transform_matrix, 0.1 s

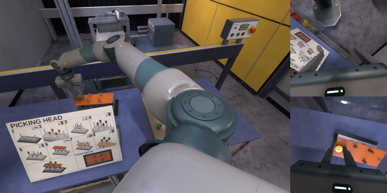R 742 -406 115, 0 0 -100, -74 -67 0, 38. L 498 155 366, 0 0 -100, 0 100 0, 128. Base. Head -62 45. Camera 95 -73 723, 33 -63 -70, -89 -46 0
right matrix: 0.669 -0.743 -0.002 0.742 -0.743 -0.669 -0.001 -0.406 -0.001 0.003 -1.000 0.115; gripper: 0.038
left matrix: -1.000 0.000 -0.002 0.498 0.000 1.000 0.001 0.155 0.002 0.001 -1.000 0.366; gripper: 0.128
base: 0.000 0.000 0.000
head: -1.089 0.778

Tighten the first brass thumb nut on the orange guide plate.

right matrix: 0.972 -0.234 -0.003 0.742 -0.234 -0.972 -0.001 -0.406 -0.003 0.002 -1.000 0.116
left matrix: -1.000 0.000 -0.001 0.498 0.000 1.000 0.000 0.155 0.001 0.000 -1.000 0.366
